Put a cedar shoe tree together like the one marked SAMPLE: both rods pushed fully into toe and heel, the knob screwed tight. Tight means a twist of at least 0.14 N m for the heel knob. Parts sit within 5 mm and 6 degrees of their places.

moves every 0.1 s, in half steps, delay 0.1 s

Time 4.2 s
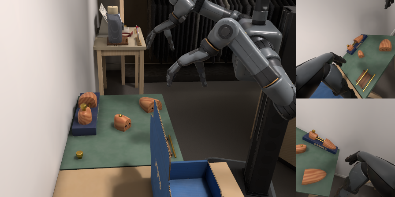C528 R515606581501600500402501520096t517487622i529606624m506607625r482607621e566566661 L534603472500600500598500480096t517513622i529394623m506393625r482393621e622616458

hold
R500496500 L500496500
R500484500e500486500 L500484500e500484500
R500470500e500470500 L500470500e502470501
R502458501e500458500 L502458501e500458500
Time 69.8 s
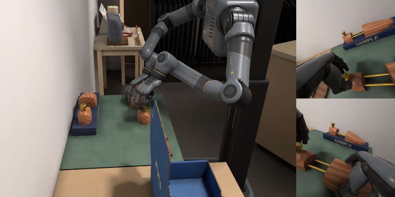C528 R489672567508591458401501483076t517500624i528593625m506594624r483592621e528596673 L496657525500600501580500561030t517477623i526430625m506430624r487460566e580618476

Ri501480500r497496500 Lt500499500i500501500m500501500
Ri501480500r497496500 Lt500496500i500504500m500505500
Ri501480500r497495500 L502500501i500504500
Ri501480500r497495500 L504500499t500496500i500505500m500505500
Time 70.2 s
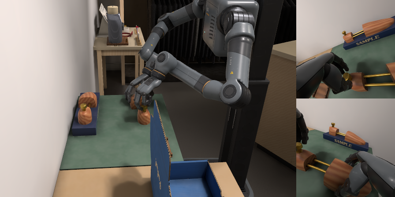C528 R489672567508591459401501483077t517500624i528593625m506594624r483592621e528596673 L496657525500600500579500561027t517475623i525431625m506431624r487460566e580618476

Ri501481500r497495500 Lt500497500i500505500m500504500
Ri501481500r497495501 Lt499497500
Ri501480500r497495501 L500500500500504500500t500497499i500501499m500501499
Ri501480500r497495501 L498502499500536500500t501485496i499507498m500507497r500500498
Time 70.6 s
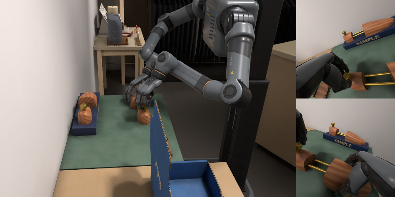C528 R489672567508591459401501483077t517500624i528593625m506594624r483592621e528596673 L497657525500600500580500561020t517472624i525436625m506436625r487460566e580618476

Ri501481500r497496500 L498502499500578500500t503474491i499512496m500512495r500500497
Rt502535497i501481500r497496500 L500500500500600500500t503471488i499515495m500514494e525398418
Ri501480500r497496500 L500500500502606501500t503472489i499514495r500500497
Ri501480500r497495500 L500500500502608499500t502475490i499513495m500513494r500500497
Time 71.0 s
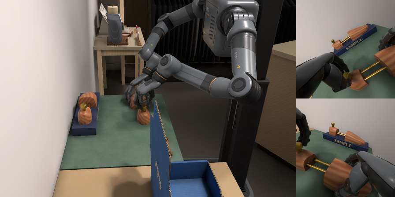C528 R489672567508591459401501484077t517501624i528593625m506594624r483592621e528596673 L497657525500600499599500517016t517470623i525437624m506436624r487460564e584605464

Ri501480500r497495500 L501502502502608499500t502476491i499512496m500512495r500500497
Ri501480500r497495500 L499500502502596499500t502478492i499511496m500511495r500500497
Ri501480500r497495500 L498500499502580499500t502479493i499510497m500510496
Ri501480500r497495500 L497502497502572501500t502480493i499509497r500499497
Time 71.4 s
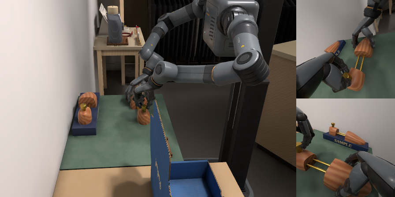C528 R489672567508591459401501484077t517501624i528593625m506594624r483592621e528596673 L497657525501600499582499443016t517470623i525437624m506437624r487460560e579581454

Ri501480500r497495501 L499500498502570501500m500509496
Ri501480500r497495501 L499500498502570499500t502481493
Ri501480500r497495501 L498500499501570498500t502480493r500499499
Ri501480500r497496500 L499500502501580498500t502479493i499511497m500510496
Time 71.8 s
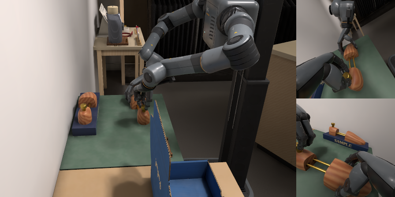C528 R489672567508591459401501484076t517501624i528593625m506594624r483592621e528596673 L497657524500600499542499409017t517470623i525437624m506436624r487459557e569570454

Ri501480500r497496500 L499500502501596498500t502477492i499511496m500511496r500498499
Ri501480500r497496500 L499500502501606498500
Ri501480500r497495500 L499500502501608498500t502478492
Ri501480500r497495500 L499500502501608498500m500510496
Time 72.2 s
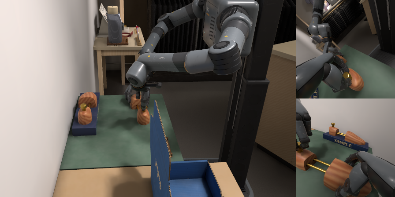C528 R489672567508591459401501484077t517500624i528593625m506594624r483592621e528596673 L496657524499600500476499403016t518470623i525437624m506437624r486457556e558577459

Ri501480500r497495500 L499500502499608498500
Ri501481500r497495500 L499500504499608498500e428516554
Ri501481500r497495500 L499500504498608499500
Ri501481500r497495501 L499500502498608499500
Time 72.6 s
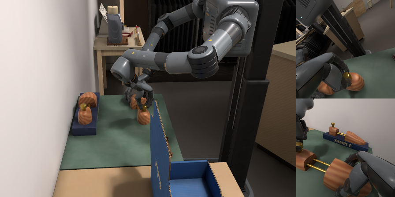C528 R489672567508591459401501484077t517500624i528593625m506594624r483592621e528596673 L496657524500600501414500450016t518470623i525437624m506437624r486457556e543583469

Ri501481500r497495501 L499500502498608499500e450490541
Ri501481500r497495501 L499500502498576499500e463478527
Ri501481500r497496500 L499500502498532499500
Ri501481500r497496500
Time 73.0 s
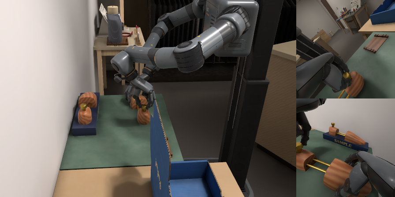C528 R489672567508591459401501484077t517500624i528593625m506594624r483592621e528596673 L496657525500600501402500518016t518470623i525437624m506437624r486457556e533582477

Ri501481501m499489500r497496500
Ri501481501m499489500r497495500 Lt501480493i499510497
Ri501480500r497495500 Lt500491498i500505499m500504499
Ri501480500m499489499r497495500 L499500502500502500500t500501500i500499500m500499500
Ri501480500m499489499r497495500 L500500500500494500500t500501500
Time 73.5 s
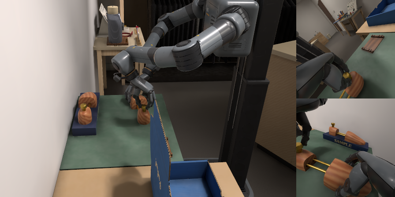C528 R489672567508591459401501484077t517501624i528593625m506594625r483592621e528596673 L496657524500600500402500521017t518470623i525436624m506436624r486457556e533581478

Ri501480500m499489499r497495500 L500500500499480502500t500501500i500499500m500499500
Ri501480500m499489499r497495501 L500500500499452502500t500502500i500498500m500498500
Ri501481500m499489499r497495501 L500500500500420500500t500503500i500496500m500496500
Ri501481500m499489499r497495500 L502500499500400500500t500503500e539490461
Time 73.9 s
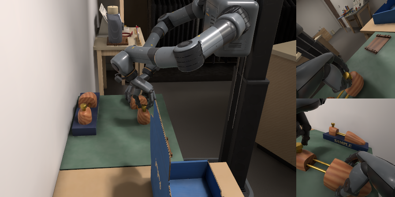C528 R489672567508591458401501484076t517501624i528593625m506594625r483592621e528596673 L496657525500600500400500504022t518472623i525434624m506434624r486457556e534582476

Ri501481500m499489499r497496500 L501500498500396500500m500498500
Ri501481500r497496500 L501500498502396501500t500502500m500499500r500502504
Ri501481500r497495500 L502500499502396501500t499502500m500499500r500501505
Ri501481500r497495500 L502500499500396500500i500499500r500501505e571470452
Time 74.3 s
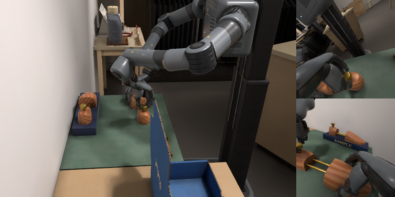C528 R489672567508591459401501484076t517500624i528593625m506594624r483592621e528596673 L496657525500600499425499434028t518475623i526431624m506431624r486457557e544580467

Ri502481500r497495500 L502500501500396500500r500501506
Ri502481500r497495501 L500498500501398502500
Ri502481500r497495501 L501500498501400502500r500501504
Ri502481500r497495500 L502500499501408502500
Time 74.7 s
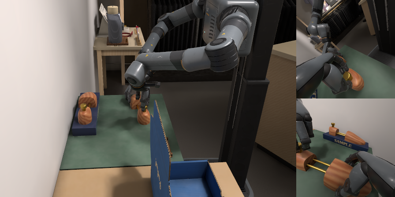C528 R489672567508591459401501484076t517500624i528593625m506594624r483592621e528596673 L496657525501600499494499400030t517477623i526430624m506430624r487459564e559573458

Ri502481500r497496500 L502500501501422502500
Ri502481500r497496500 L503500505501432502500e543500490
Ri502480500r497495500 L503500505502432501500e550532492
Ri502481500r497495500 L503500505500430500500
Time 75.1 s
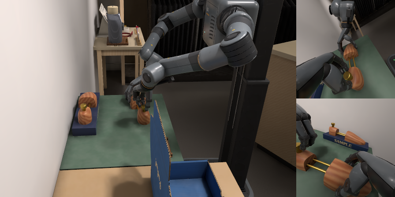C528 R489672567508591459401501484076t517500624i528593625m506594624r483592621e528596673 L496657525501600499552499415030t517477623i526430624m506430624r487460566e569568454

Ri502481500r497495500 L503500503499426502500
Ri502481500r497495501 L499500502499418504500
Ri502481500r497495501 L499500502499406504500
Ri502481500r497495501 L498498501499396504500
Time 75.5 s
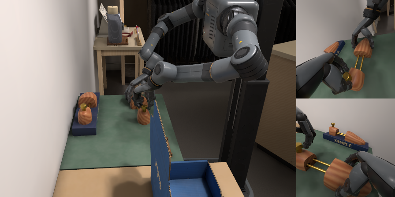C528 R489672567508591459401501484076t517500624i528593625m506594624r483592621e528596673 L497657525502600500590499456030t517477623i526430624m506430624r487460566e579581454

Ri502481500r496496500 L498498499498396501500
Rt503535497i502481500r496496500 L500500500498396499500
Ri502481500r496496500 L499500502498396501500
Ri502481500r496495500 L501498504496426501500
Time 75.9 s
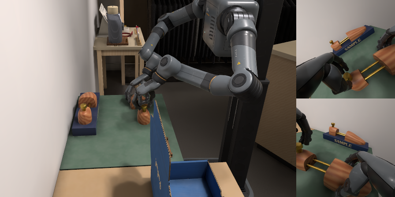C528 R489672567508591459401501484076t517500624i528593625m506594624r483592621e528596673 L496657525501600501595499531030t517477623i526430624m506430624r487460566e582606466

Ri502481500r497495500 L501498502496468499500
Ri502481500r497495500
Ri502481500r497495500 L500500500
Ri502481500r497495500 Lm500501500
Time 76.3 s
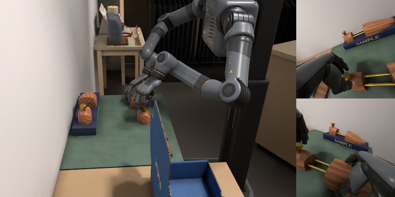C528 R489672567508591459401501484076t517500624i528593625m506594624r483592621e528596673 L496657525500600500579500561030t517477623i526430624m506430624r487460566e578616475

Ri502481500r497495501 Lt500496500i500504500m500505500
Ri502481501m499489500r497495501 L502500501500502500500
Ri502481501m499489500r497495501 Li500504500m500505500
Ri502481500r496496500 L501500498500500500500t500497500i500504500m500504500
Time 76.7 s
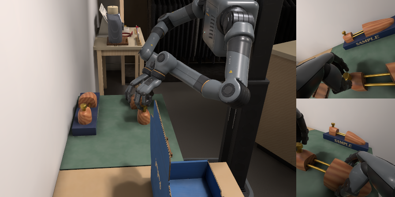C528 R489672567508591459401501484076t517500624i528593625m506594624r483592621e528596673 L496657525500600500580500560024t517474623i525433624m506434625r487460566e578616475

Ri502480500m499489499r496496500 Li500504500m500499500
Ri502480500m499489499r496496500 Lt500501500i500501500m500501499
Ri502480500m499489499r496495500 L500502500500532500500t501488497i500505498m500507497r500500499e510468467
Ri502481500m499489499r496495500 L500502500500576500500t502477493i499510497m500512496r500500497
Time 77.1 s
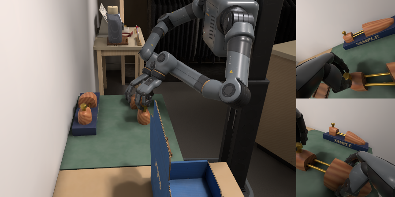C528 R489672567508591459401501484076t517501624i528593625m506594625r483592621e528596673 L496657525500600500580500560021t517473623i525436625m506435625r487460566e578616474

Ri502481500m499489499r496495500 L500500500500600500500t502476492i499510497m500512496
Ri502481500m499489499r496495500 L500500500502606501500t502474490i499511496m500514494r500500497e517382428
Ri502480500m499489499r497495500 L500502500502608499500t503472488i499513495m500515493r500500497
Ri502480500m499489499r497495500 L502502501502608499500t502474490i499512496
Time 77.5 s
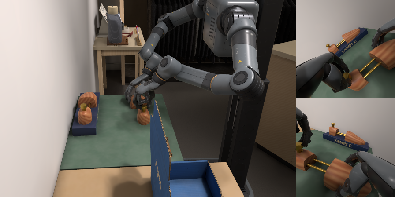C528 R489672567508591459401501484076t517501624i528593625m506594625r483592621e528596673 L496657525500600499600500499016t517470623i525438624m506436624r487460563e582597460

Ri502481500m499489499r497495501 L500500500502596499500t502475490i499511496m500514494r500500497
Ri502481500r497495501 L500500500502580499500t502476491i499510497m500513495
Ri502481500r497495500 L499500498502570501500t502477491i499509497m500512495r500499497
Ri502481500r496496500 L499502498502568501500t502478492i499508497
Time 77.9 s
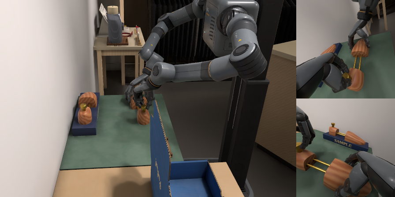C528 R489672567508591459401501484076t517500624i528593625m506594624r483592621e528596673 L497657525501600499575499434016t517470623i525438624m506437624r487460560e575575454

Ri502481500r496496500 L499502498502568499500t502479493m500511496r500499498
Ri502481500r496495500 L498500499501568498500r500499499
Ri502481500r496495500 L498502499501576498500t501480493r500499499
Ri502481500r496495500 L500500500501590498500r500499499
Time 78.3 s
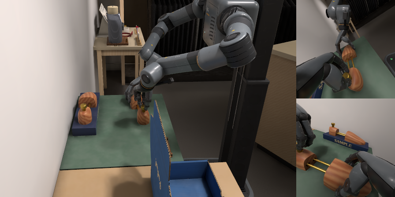C528 R489672567508591459401501484076t517500624i528593625m506594624r483592621e528596673 L497657525500600499534499406016t518470623i525438624m506437624r487458557e566569455

Rt502535497i502481500r497495501 L499500502501604498500
Ri502481500r497495501 L499500504501608498500t501478492m500512495
Ri502481500r496495500 L499500504501608498500
Ri502481500r496496500 L499502502501608498500
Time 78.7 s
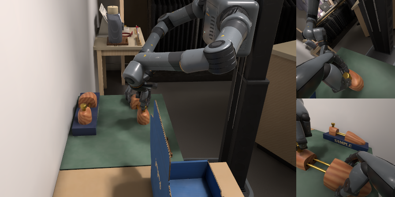C528 R489672567508591459401501484076t517500624i528593625m506594624r483592621e528596673 L496657524499600500463499407016t517470623i525438624m506437624r486457556e554577461

Ri502481500r496496500 L499502502499610498500e428522554
Ri502481501m499490500r496495500 L499502504499610498500
Ri502481501m499490500r496495500 L499500504499608498500
Ri502481500r496495500 L499500504498608499500e454502543
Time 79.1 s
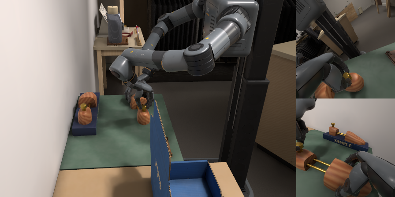C528 R489672567508591459401501484076t517500624i528593625m506594624r483592621e528596673 L496657524500600500407500462016t517470623i525438624m506437624r486457556e540582471

Ri502480500m499489499r496495501 L499502504498588499500e461488532
Ri502480500m499489499r496495501 L499502502498546499500
Ri502481500m499489499r496495501 L501502502500514500500
Ri502481500m499489499r496496500
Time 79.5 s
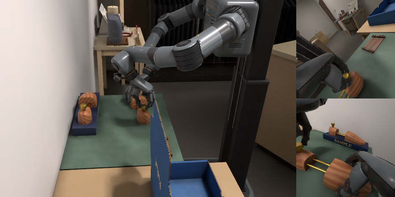C528 R489672567508591458401501484076t517501624i528593625m506594625r483592621e528596673 L496657524500600500402500520016t517470623i525438624m506437624r486457556e533581478

Ri502481500m499489499r496496500
Ri502481500m499489499r496496500 Lt500487496i500505498m500507497
Ri502481500m499489499r496495500 L499502502500502500500t500499500i500501500m500501500
Ri502481500r496495500 L499502502500496500500t500501500i500499500m500499500
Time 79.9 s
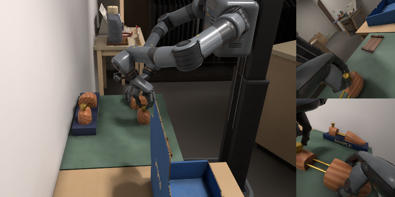C528 R489672567508591459401501484076t517500624i528593625m506594625r483592621e528596673 L496657524500600500402500521017t517470623i525437624m506436624r486457556e533581478

Ri502481500r496495500 L500500500500484500500t500501500i500499500m500499500
Ri502481500r496495500 L500500500500460500500t500502500i500498500m500498500
Ri502481500r496495501 L500500500500428500500t500502500i500498500m500498500
Ri502481500r496495501 L502500501500406500500t500503500i500497500m500497500e536494465
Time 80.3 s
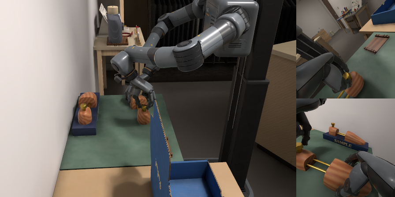C528 R489672567508591459401501484076t517500624i528593625m506594624r483592621e528596673 L496657525500600500400500507021t518472623i525435624m506434624r486457556e534582476

Ri502481500r496495500 L501500498500398500500
Ri502481500r496496500 L501500498500396500500m500498500r500501502
Ri502481500r496496500 L502500499500396500500t500502500i500499500m500498500r500501505e562480452
Ri502481501m499489500r496495500 L502500501500394500500i500498501r500502506
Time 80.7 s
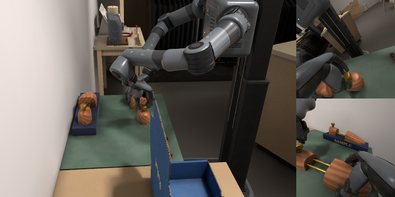C528 R489672567508591459401501484076t517500624i528593625m506594624r483592621e528596673 L496657525500600499421500439027t518475623i525432624m506431624r486458557e543580468

Ri502481501m499489500r496495500 L500498500501396502500t499501501r500502506
Ri502481500m499489499r496495500 L501500498501398502500r500501505
Ri502480500m499489499r496495501 L501500498499398502500r500500504e564454469
Ri502480500m499489499r496495501 L502500501500404500500
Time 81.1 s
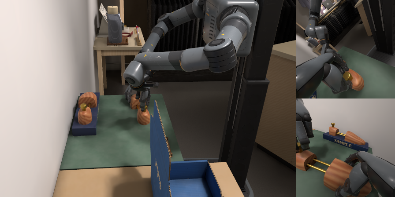C528 R489672567508591459401501484077t517501624i528593625m506594625r483592621e528596673 L496657525500600499487499401030t517477624i526430625m506430625r487460564e558574458

Ri502481500m499489499r496495501 L501498502501418502500
Ri502481500m499489499r496496500 L501500502501430502500e541494489
Ri502481500m499489499r496496500 L503500505501432502500e548526491
Ri502481500m499489499r496496500 L503500505501430502500e556550494
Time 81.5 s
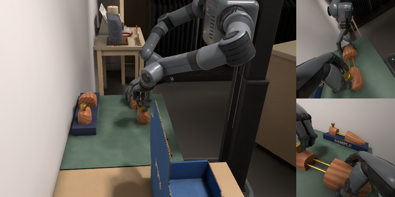C528 R489672567508591459401501484076t517501624i528593625m506594625r483592621e528596673 L496657524501600499549498413030t517476624i526430625m506430625r487460567e568568455

Ri502481500m499489499r496495500 L503498503501428502500
Ri502481500m499489499r496495500 L501500502499422502500
Ri502481500m499489499r496495500 L499500504499408502500
Ri502481500m499489499r496495500 L498500501499398504500
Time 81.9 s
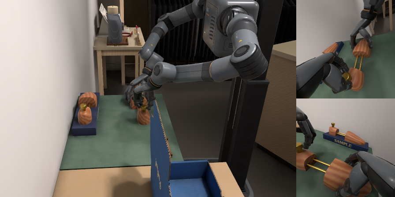C528 R489672567508591459401501484076t517501624i528593625m506594624r483592621e528596673 L497657525502600500587499451030t517476624i526430625m506430625r487460567e579580454

Ri502481500m499489499r496495501 L498498499497396503500
Ri502481501m499489500r496495501 L498498499498394501500
Ri502481501m499489500r496495501 L498500501498396499500
Ri502481500m499489499r496496500 L499500504498416501500
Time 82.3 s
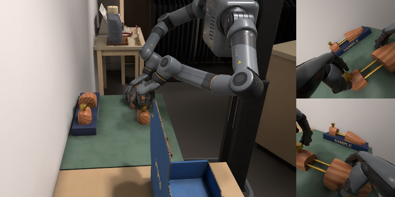C528 R489672567508591459401501484076t517501624i528593625m506594624r483592621e528596673 L496657525500600501597499526030t517476624i526430625m506430625r487460567e582605465

Ri502480500m499489499r496496500 L501498502496456501500
Ri502480500m499489499r496496500 Le488508511
Rt503535497i502481500m499489499r496495500
Ri502481500m499489499r496495500 L500500500500500500500
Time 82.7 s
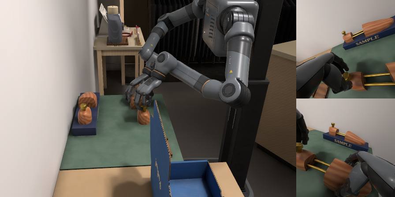C528 R489672567508591459401501484076t517501624i528593625m506594625r483593621e528596673 L496657525500600500580500561030t517476624i526430625m506430625r487460567e578616474

Ri502481500m499489499r496495500
Ri502481500m499489499r496495500 Lt500494500i499506500m500505500
Ri502481500m499489499r496495500 L501500498
Ri502481500m499489499r496495501 Lt500494500i499506500m500505500
